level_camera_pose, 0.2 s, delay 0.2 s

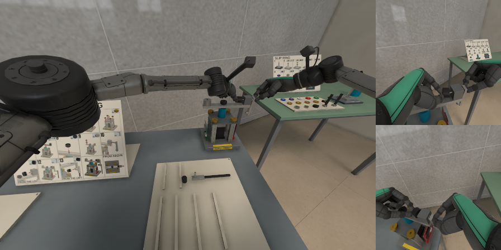R 290 220 512, -70 71 -4, -7 -1 100, 0, tips 14 38 123, 17 52 124, 7 45 63, -10 43 56, -22 42 51. L 197 216 507, 62 75 24, 8 24 -97, 0, tips 13 -37 124, 17 -51 124, 6 -45 66, -10 -42 58, -22 -41 53. Base. Head 6 21. Camera 1209, -1 57 82, 100 3 0
R572555378430571496493499600000t500500500i500500500m500500500r500500500l500500500 L549554377562575524508524403000t500500500i500500500m500500500r500500500l500500500 B500500500 E500500

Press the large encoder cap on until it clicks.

R572555378430571495491499600000t502509497i502491496m499500500 L550554376563574523507524403000t503488497i501507497m500500498r500499498l500500499
